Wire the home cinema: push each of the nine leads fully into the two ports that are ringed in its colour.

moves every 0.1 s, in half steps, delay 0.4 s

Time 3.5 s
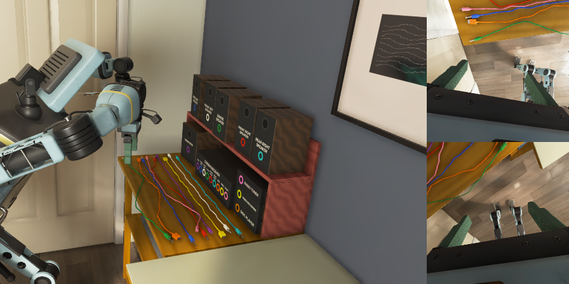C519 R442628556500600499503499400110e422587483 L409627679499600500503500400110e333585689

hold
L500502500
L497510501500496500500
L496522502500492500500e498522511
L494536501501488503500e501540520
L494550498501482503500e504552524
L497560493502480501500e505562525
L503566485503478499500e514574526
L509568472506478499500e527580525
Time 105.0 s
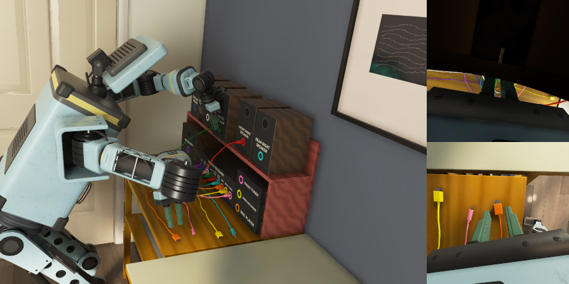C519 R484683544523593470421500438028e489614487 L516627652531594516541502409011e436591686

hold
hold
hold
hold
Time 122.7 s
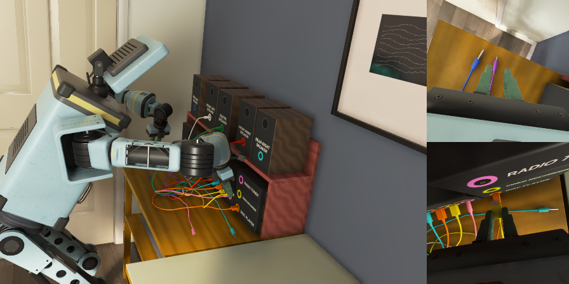C519 R533673590534593513538500407017e498606509 L439682724478592531582501557022e379615726

hold
hold
R502500501 L499522502e504500500
R503500503 L501544503499498497500e507508499
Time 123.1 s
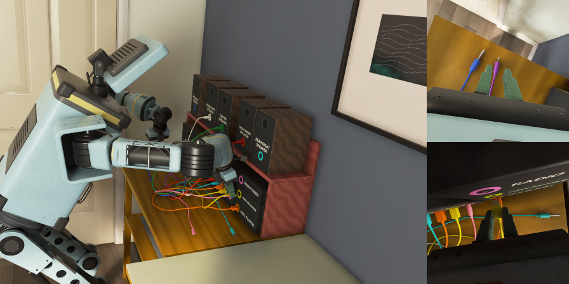C519 R534674591534593514539499408017e498606509 L439684724478592531582501557022e379615726

R505500504 L502546501e510514498
R505498504 L500536500500500500500
R506500502 L498528499
R509500504 L500522500500500500478
R515500505501500498500
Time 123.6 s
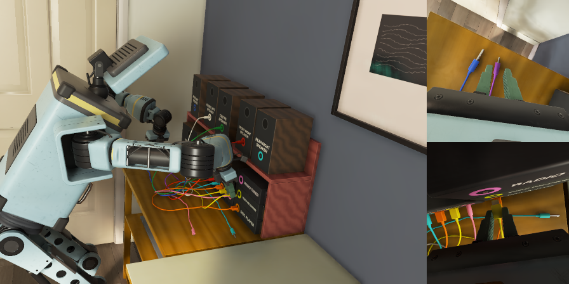C519 R534674591534593514539499408017e498606510 L439690724478593530582500557022e380616726

R521498507 L500504500
R525498508502500496500
R530496511503500493500
R528496510
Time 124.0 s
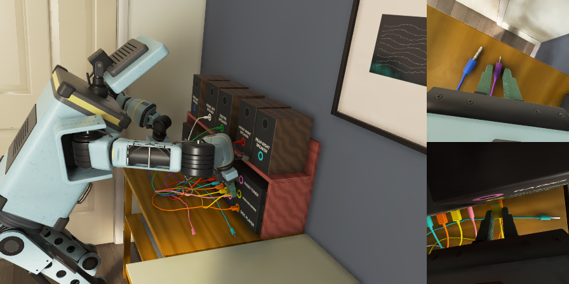C519 R536673592534593514539499408017e498606510 L439696724478593530582501557014e381618726

R534494512504500491500
hold
hold
hold
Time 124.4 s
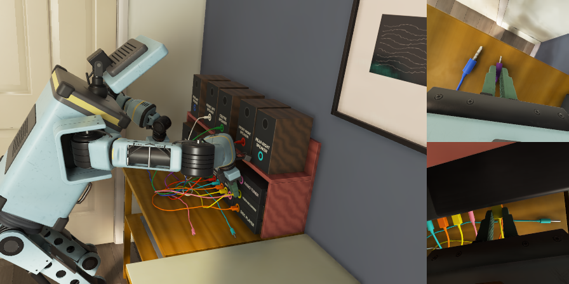C519 R538674592534593514539499408017e498607512 L439696724478593531582500557009e381618726

hold
L507504503
L508506506
L508506506
R536494513
hold
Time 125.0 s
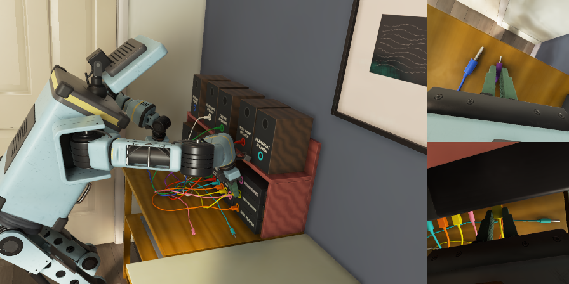C519 R538673592534593513539499408017e499607512 L439696724478593531582500557009e381618726

hold
R517498507502500494500 L506488502
R502500501501500498511 L508470501500504500500
R500500500500500500500 L513456499500512500500
R494498498 L514454497500522500500
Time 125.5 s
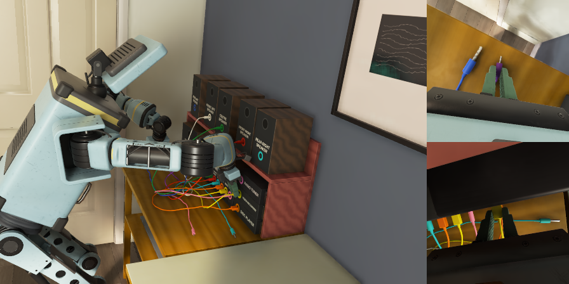C519 R538673592534593513539499408017e499607513 L439696724478593531582500557009e382618726

R489478491501504498500 L519462495500528500500
R484462482501510498500 L522474494500530500500
R485466469500520500500 L525484493500530500500e504486500
R490478457500532500500 L524488495500530500500
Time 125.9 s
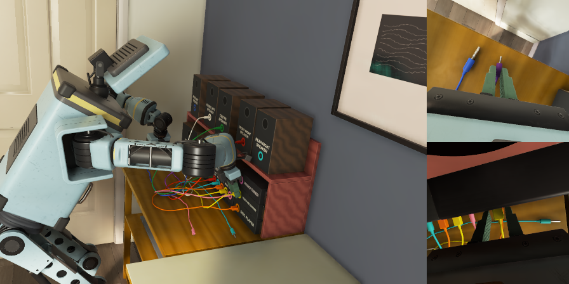C519 R538674593533593513539499408028e499607512 L441690724479593531584500554009e381616726

R496488453500538500500 L525486493500532500500
R498494454500538500497e495490481 L525488493500532500500
R497498457500538500500e495492482 L527488494500530500500
R496500459500538500500e496498483 L525488493500530500500
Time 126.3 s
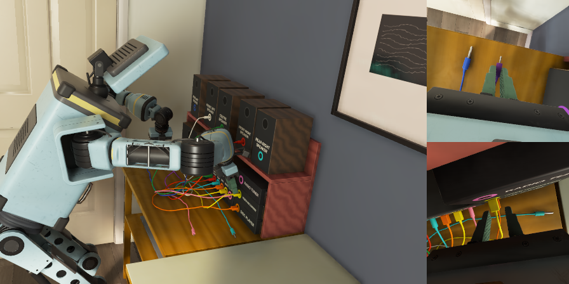C519 R535667587535593509528499404028e497603507 L446683723488593535595500531009e381613726

R493502460499538502500e497500488 L525488493500532500500
R490502463500538500500e498500490 L525488493500532500500
R481506468500538500500e499500493 L525488493500530500500
R475510472500538500500e500502496 L525488493500530500500
